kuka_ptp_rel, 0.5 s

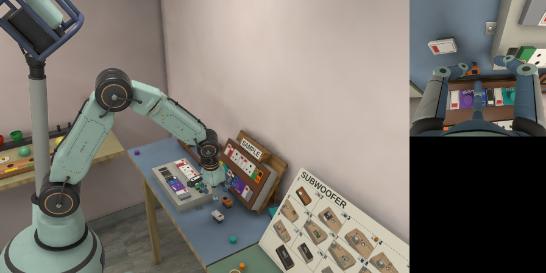R joints 8 17 108 15 36 -87, 476 -33 867, 16 11 -98, 35 92 16, 50, tips 0 -19 147, 36 21 146, -33 19 147. Torso joints 177. Base. Camera 60 -991 1735, 31 80 -51, 93 -38 -2

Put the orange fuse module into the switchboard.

PTP_REL {A1 -3.96, A2 3.90, A3 -5.90, A4 -8.80, A5 0.80, A6 -19.67}
GRIP(49.7)
